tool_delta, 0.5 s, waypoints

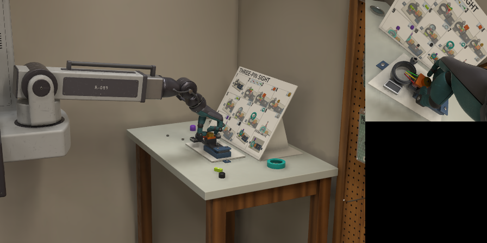R 103 674 2147, -1 100 0, 91 0 42, 14, tips 18 25 104, 17 71 105, 6 36 87, -9 31 79, -18 32 70. Base. Camera 733, 0 28 96, 100 0 0

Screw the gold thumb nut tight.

R500500500500500500490t500505500i501491499m500500500r500500500l501500500 B500500500
